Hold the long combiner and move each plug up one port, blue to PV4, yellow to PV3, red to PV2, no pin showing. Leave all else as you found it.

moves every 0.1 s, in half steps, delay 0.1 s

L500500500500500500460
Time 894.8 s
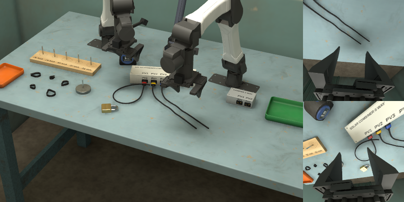C534 R487741680500600502587501451075 L540741618501600501587500451075

R503500501497492497500 L497500508500498500460
R508498503491482495500 L492498521500496500468
R513498505483468492500 L488498533503492501500
R518498506476458491500 L484498544503492501500
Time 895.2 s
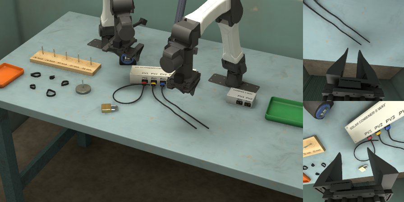C534 R487741680502600498591497459075 L538741620501600502588500452030

R522498506471448488500 L479498553503488501500
R527498506466438486500 L477500562502486499500
R532500508463430485500 L473500570504484498500
R533502510462426483500 L471502574504484498500
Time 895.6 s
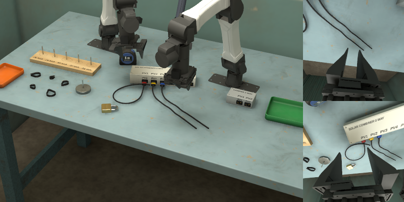C534 R492741681513597482599485494075 L535741630501600504591501459030

R533502510462426483500 L471506574504484498500
R534504509461426484500 L471508575504484498500
R534504509461426484500 L472508577504484500500
R535504511461424484500 L473510579504484500500
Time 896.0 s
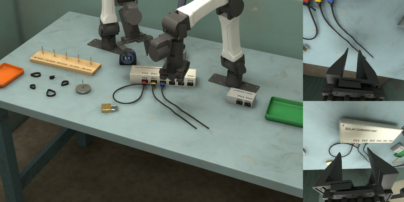C534 R497742682530591471592480534075 L530742641501600506594501467030

R531506511461426484500 L474512576504484500500
R529508512460426482500 L473514575504484498500
R529508512462428483500 L474516572504484498500
R529508512462428483500 L474520572504484498500
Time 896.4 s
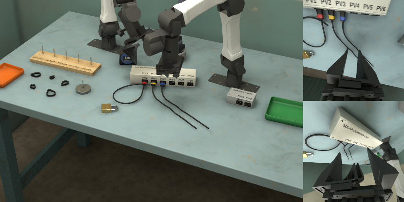C534 R502743684554579470562487577075 L525744655501600509597501477030

R524510509465434484500 L477524564504484498500
R519510509468440486500 L479526557502486499500
R517512508474448489500 L483526546502488499500
R514514507479456492500 L487524540502490499500
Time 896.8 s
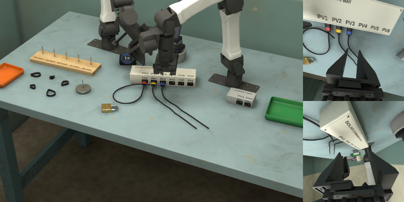C534 R506745686569569479529499596075 L521749665501599511599500485030

R511516506483464492500 L490522533502492499500
R507516506487472495500 L494520527502494499500
R504512505491482495500 L496514517
R503506503495490498500 L498508510502498499500
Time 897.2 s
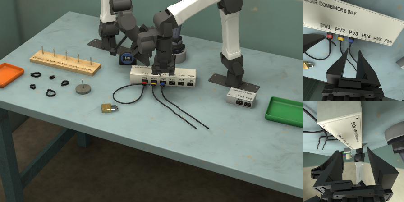C534 R507747687575565486512508599075 L520752670502599512599500489030

hold
hold
hold
R500520500502500504500 L496508511503502501500
R502534499499500509500 L492512517504504500500
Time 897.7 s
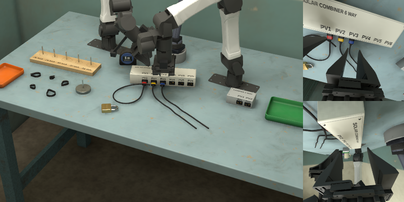C534 R508747687575565487510509599075 L520753670501599512599500489030

R502544499499500513500 L493518518505506502500
R504542500499500513500 L496522517505506502500
R504536498 L497526514
R501532497 L498528512504504500500
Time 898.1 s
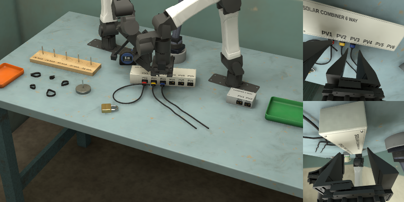C534 R508753687571569486510510599075 L519755673500599515599502487030

R501522491498500501500 L498528512
R503514486 L499528509502500499500
R502514484502498499500 L499530509
R499518487508500499500 L501530506
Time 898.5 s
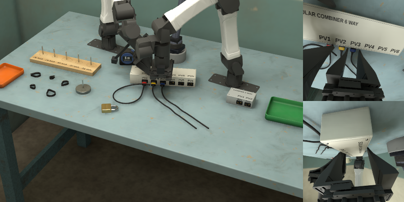C534 R508757685571569486510510599075 L518760674500599516599502486030

R499518492513500499500 L502530506
R499514498514502498486 L502530504
R500510500 L501528502
R499506503503500501500 L502524499
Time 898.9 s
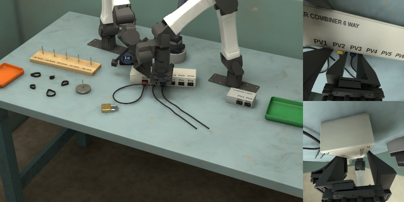C534 R508759685571570491510503599070 L518765674500599516599502486030

R494514507506500504500 L498516496500500500500
R485526515510502509500 L495508493501502502500
R477540527517504514500 L497504493
R468550538521506519500 L499502494
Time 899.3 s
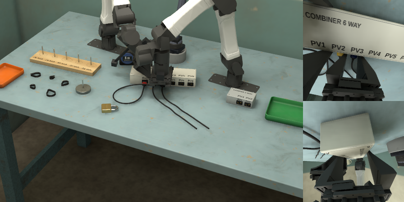C534 R508760685571570491510503600070 L518766673500599516599503486030

R466554538522506521500 L498500496500500500500
R466552538
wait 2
L498500496500500500470
hold
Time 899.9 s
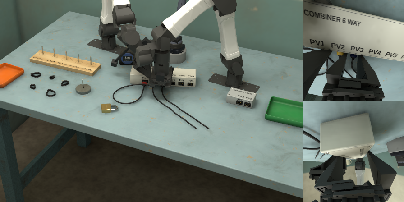C534 R508760685571570491510503600070 L518766673500599516599503486025

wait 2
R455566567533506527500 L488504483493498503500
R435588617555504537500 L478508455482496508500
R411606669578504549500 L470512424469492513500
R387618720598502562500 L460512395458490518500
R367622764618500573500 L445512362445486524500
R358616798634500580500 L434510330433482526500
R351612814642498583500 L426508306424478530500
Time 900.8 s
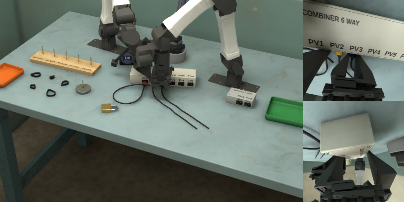C534 R508761687570571495508499600070 L518767671499599514599503486017

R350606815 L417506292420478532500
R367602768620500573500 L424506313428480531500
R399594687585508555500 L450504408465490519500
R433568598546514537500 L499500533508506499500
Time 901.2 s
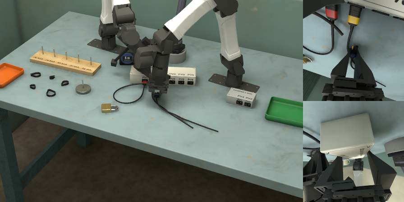C534 R508761689570571496506499600070 L512768653490599492599510492017

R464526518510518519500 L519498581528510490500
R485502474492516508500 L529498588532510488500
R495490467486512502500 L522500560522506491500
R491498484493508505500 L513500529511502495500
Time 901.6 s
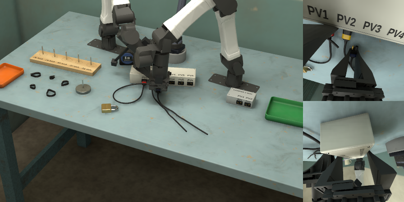C534 R508759685571570490511503599070 L515767665494600508599506488017

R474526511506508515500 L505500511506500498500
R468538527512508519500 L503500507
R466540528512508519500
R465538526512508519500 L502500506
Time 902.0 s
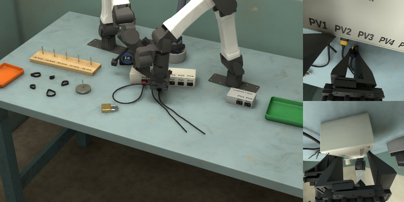C534 R508760685571570489512503599070 L515767666495599509599506488017

L502500504503500501500
hold
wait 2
R456556545524506525500 L506492499
R446570562532506530500 L512486493503502501500
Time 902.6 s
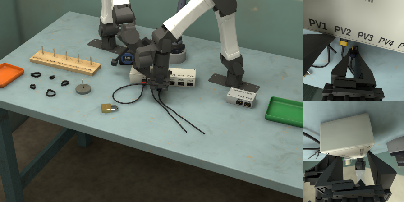C534 R508760685571570490512503599070 L515767666495599510599506489017

R438582574539508535500 L525484492504504498500
R431590582541508539500 L535486490505504496500
R429592583541508541500 L541492493507504495500
R430590580 L540496496508502494500
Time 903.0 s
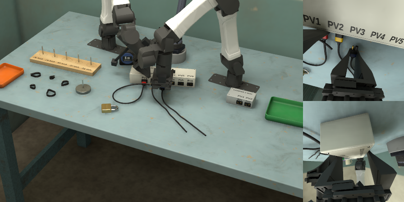C534 R508760686570570490512502599070 L520765665497599512599505486017

R439582570536508534500 L536500502507502497500
R447570560530508530500 L530504509506502498500
R460558548525506524500 L522504517504502498500
R466548538521504519500 L515504520
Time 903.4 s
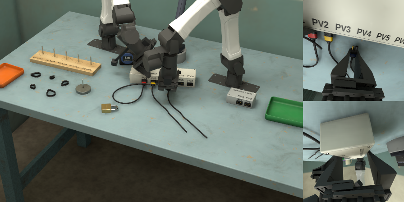C534 R508760686571570490512503599070 L525766666499599516599504485017

R469546539520504517500 L510504518
L506502519
R469548539 L503500516
L501500513
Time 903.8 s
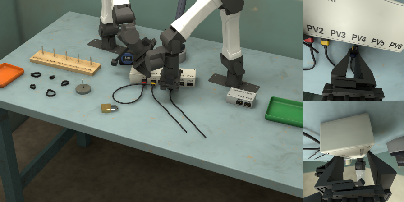C534 R508760686571570490512503599070 L526766668499599516599503485017

hold
hold
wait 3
L501502508502500499500
R471546539 L503504512503502497500
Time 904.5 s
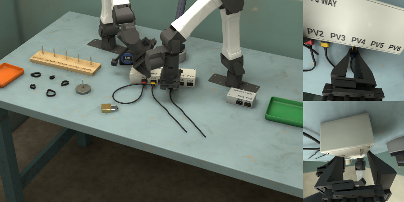C534 R508760686571570490512503599070 L526766669500599516599503485017

R469546535519506518500 L504502514504504498500
R467546529517506519500 L503498518
R467546525515508520500 L506498519506504498500
R462544514511510521500 L511496526509504496500
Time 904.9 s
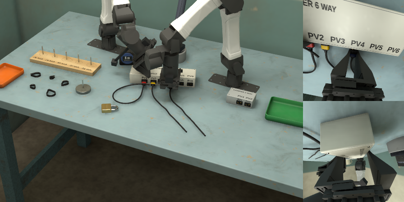C534 R507760685570570489512504599070 L527766671501599517599502483017

R447540473497520528500 L525488554524504490500
R435536434481528532500 L540478583537504484500
R432534427477530534500 L542476589540504483500
R434534426
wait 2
R452540486499516524500 L521496543521502489500
R467544534520504517500 L504510509507500495500
R467546545524502516500 L501512502503500497500
R467546545 L499508503
R466546536521506519500 L501500508
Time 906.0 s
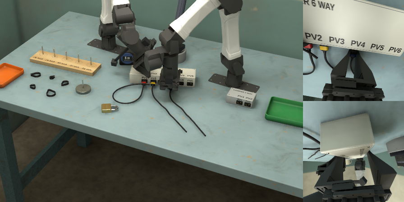C534 R508760686571570491510502599070 L527768670502599516599501484017

R464546533519508520500 L504496514
R462546527518508521500 L505496517506502498500
R462546523516510522500 L506494519508502499500
R460544517514510522500 L508490518508500499500
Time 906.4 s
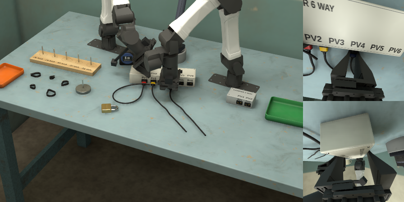C534 R508760686571570490511503599070 L527768671502598517599501483017

R460544513512512523500 L510488519509498501500
L512484519
R460544513 L510482519509500501500
L507486521509502501500
L503488523508504499500
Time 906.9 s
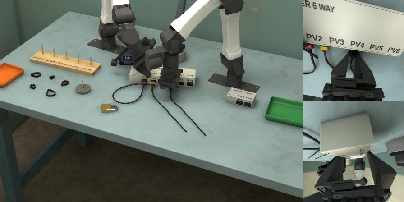C534 R507760685571570490511503599070 L527767671501599517599502484017

L504492524510504498500
L503494523511502495500
L504498520513502494500
L504502520512502493500
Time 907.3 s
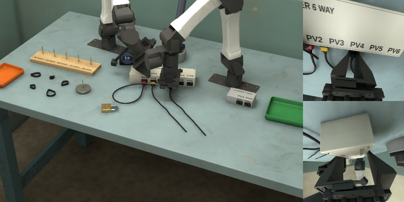C534 R507760685571570490511503599070 L527767671501599516598502483017

L506506519512500493500
L507510517512498493500
L512510517512498493500
L515510515511498491500
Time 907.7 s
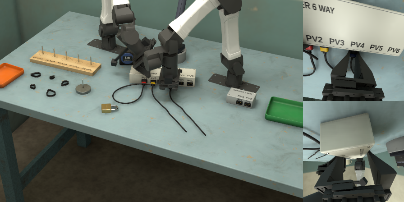C534 R507760685571570490511503599070 L527767671503598519599501483017

L515506515508498494500
R457542507509512522500 L518500521508500494500
R447536473497520528500 L528488549520502491500
R435532439484530533500 L539478577532504484500
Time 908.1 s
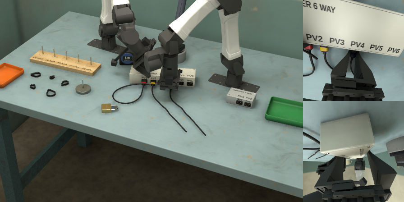C534 R507760685571570490511503599070 L527767671502598519599501484017

R431530431479530533500 L541476580534506483500
R433528431 L541476580
R434528432481530532500
L540476579
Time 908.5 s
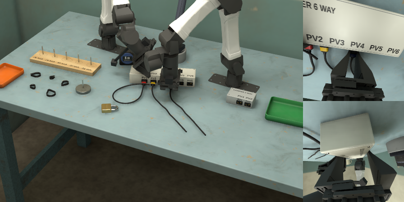C534 R507760685570570489512503599070 L527767672502598520599501484017

hold
hold
R407544409472540547500 L554470605537500480500
R382552381463550557500 L567460632538498477500
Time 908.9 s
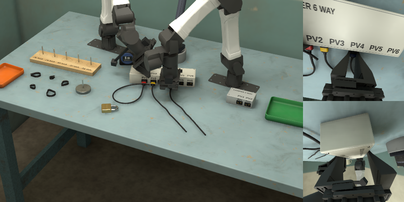C534 R507760685570571490512503599070 L527767672502598518599501483017

R367532337445560560500 L579450660553496471500
R358506295427570559500 L592438685574498464500
R355488273416576558500 L593434693584502462500
R353480263411578557500 L597430696
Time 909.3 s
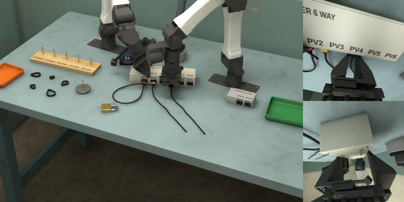C534 R506760684569571488513504599070 L528766675501599511599501487017

R358488276418574557500 L592436685580506464500
R364498289422570557500 L586442674575508468500
R364502293424570556500 L587440672587504465500
R367506302429566557500 L583442664
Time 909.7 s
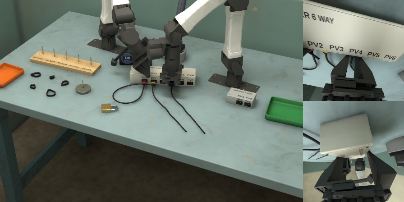C534 R506760685569571489512503599070 L528766675501600504599500487017

R388532361453552553500 L565456631576504474500
R413554429478534546500 L542476589554506483500
R444550485501518532500 L517490539527506493500
R470542530519504518500 L496500495505504502500
R473540540522502515500 L492502486499502503500
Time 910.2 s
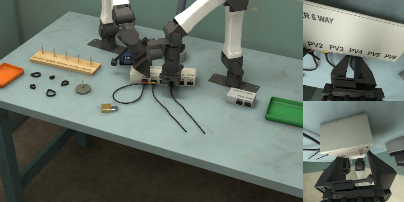C534 R507760686570570491511502599070 L528767674499600504599501486017

R472540540 L493502488
hold
hold
R487514516509502507500 L495500493499502503513
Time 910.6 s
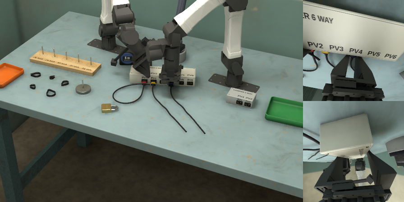C534 R508760686571570491511502599070 L527767673499600505599501486017

R504492498498500496510 L495498493
R503488497497498488500 L496488495501500502500
R503490501496496485500 L493474499504498500500
R497494503497496484500 L486464502508498499500
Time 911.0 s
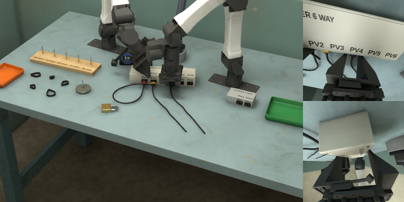C534 R508759686574566491510502599075 L527765673499600506599501487030

R494496501496498486500 L473462503510500498500
R488496498497498488500 L458470503513498499500
R485498500497498488500 L445478504514498498500
R482502503 L440490506512498497500
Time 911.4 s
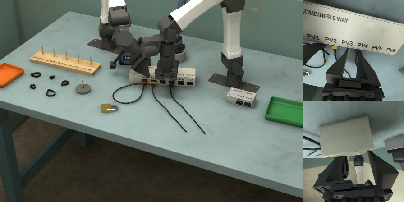C534 R506759686579561491509503600075 L521760674500599512599502487030

R481506506500498496500 L437496505508498499500
R483510505 L445504504
R485512504504500498500 L456506504
R489510505504500500500 L470506502
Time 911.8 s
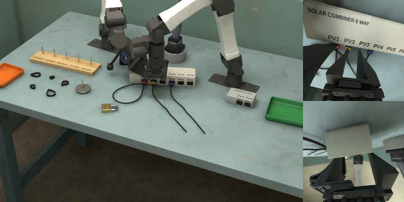C534 R504760686580559492508503600075 L511760674500599515599502488030

L481504502
hold
R498502501 L494502502
hold
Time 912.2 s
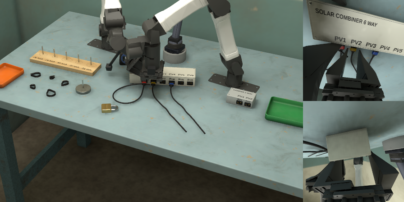C534 R503760687580560492508502600075 L509760674500599515599502488030

hold
hold
R498500501500500500500 L500504511
R498496501498502501500 L503512516503500501500
L504522515
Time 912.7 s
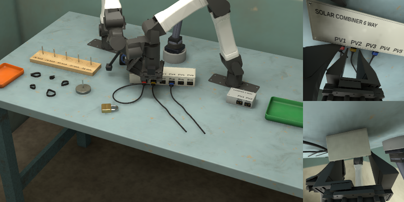C534 R503760687580560492508502600075 L509761675500599516599502488030

R497496499498502501486 L507530510502500499500
R499498498 L503528503
R500500500500500500500 L501524497
R496508506503502503500 L498518494
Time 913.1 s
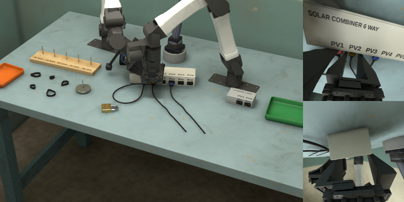C534 R503760687580560492509502600070 L510765676500599516599502488030

R488520512508502508500 L496510491500502500500
R479532522513504514500 L498506490
R474544531519504518500 L498502490
R470546532519506518500
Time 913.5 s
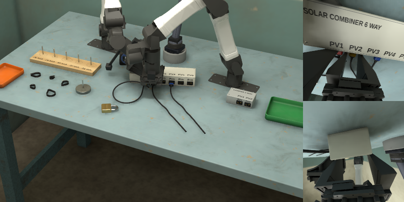C534 R502760687579560492509502600070 L510766675500599516599502487030

R473546533
hold
hold
L497502497500500500470
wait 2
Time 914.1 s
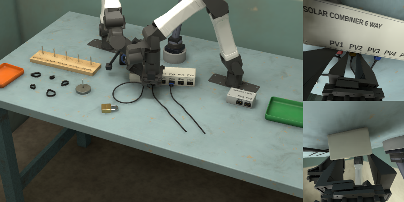C534 R503760687579560492509502600070 L509766675500599516599502487017

L500502496
R462562558531506526500 L494504481494498501500
R446590602551506537500 L483508451483496505500
R422612649574508551500 L472510420470492511500
R400630697595508564500 L464512391459490515500
R384636741612506574500 L455512358445486519500
R372632775628504580500 L444510324433482522500
R367626790633504582500 L438510298426478525500
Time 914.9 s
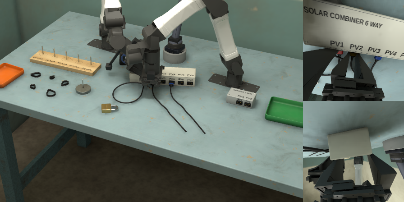C534 R503762689579561495508498600070 L509766673499599515599503487017

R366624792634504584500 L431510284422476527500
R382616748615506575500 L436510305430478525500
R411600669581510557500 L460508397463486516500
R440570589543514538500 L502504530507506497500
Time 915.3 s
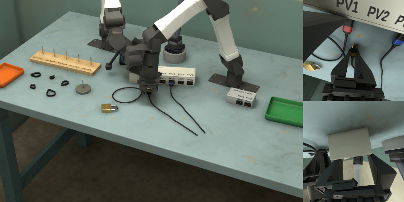C534 R503762690579561495508498600070 L504768653491599492599509494017

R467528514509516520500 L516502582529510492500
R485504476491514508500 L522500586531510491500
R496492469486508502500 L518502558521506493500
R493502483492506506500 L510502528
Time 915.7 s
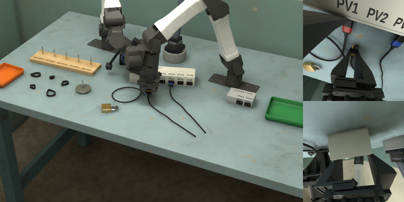C534 R502760687579560489512502599070 L505767664494600506599507489017

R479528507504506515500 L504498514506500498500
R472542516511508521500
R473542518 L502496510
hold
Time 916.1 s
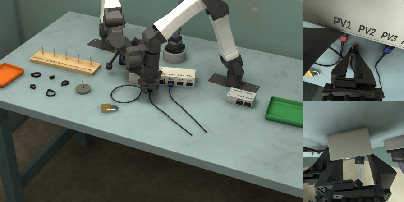C534 R503760687579560489512502599070 L506767666495599509599506489017

hold
L500498504
R466550528517508523500 L504496500500500500500
R457566547527508528500 L514492496497502499500
R451578562534508533500 L524488496497506497500
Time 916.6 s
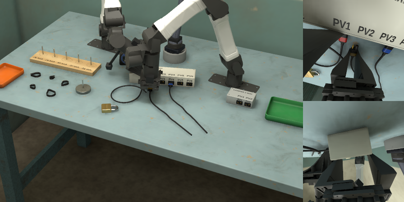C534 R502760687579560489513501599070 L507767665495600508599506489017

R443588575540510537500 L533486495496506495500
R436592575541510541500 L537488495496506495500
L538492497494504496500
R443586570538510538500 L536498502495504498500
